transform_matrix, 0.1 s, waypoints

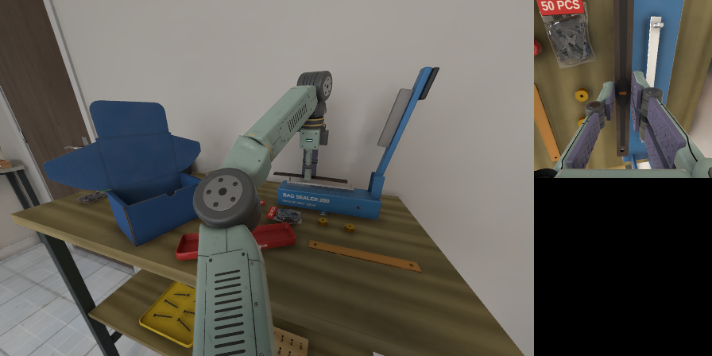R 800 -31 1204, 15 -3 -99, 97 -18 15, 18. Base. Camera 248 14 1386, 93 15 -35, 16 -99 0
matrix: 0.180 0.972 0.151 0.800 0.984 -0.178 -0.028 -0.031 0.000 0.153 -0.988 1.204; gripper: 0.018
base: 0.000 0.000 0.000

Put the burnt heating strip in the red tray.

matrix: 0.181 0.972 0.149 0.800 0.984 -0.179 -0.027 -0.031 0.000 0.152 -0.988 1.204; gripper: 0.012
base: -0.055 0.068 -0.018
